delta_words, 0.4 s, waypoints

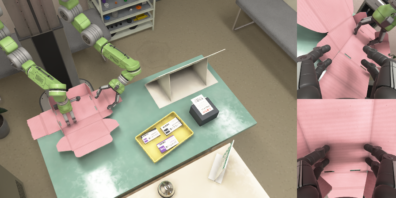R -411 1399 763, 0 100 0, 44 0 -90, 76, tips 18 -45 146, 18 47 146, -18 54 146, -18 -52 146. L -216 1349 827, -66 51 -55, -75 -44 50, 73, tips 19 44 147, 18 -44 147, -18 -44 147, -18 45 147. Base. Camera 2266, 2 85 53, 100 -3 0

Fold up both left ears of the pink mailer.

R left 5 down 15 away 6 tipaway 1 tipleft 1 close 15t500499500i500483500m500490500r500503501 L right 29 up 6 near 29 tipaway 18 ccw 18 tipleft 8 open 1t500500500m500500500r500500500 B500500500
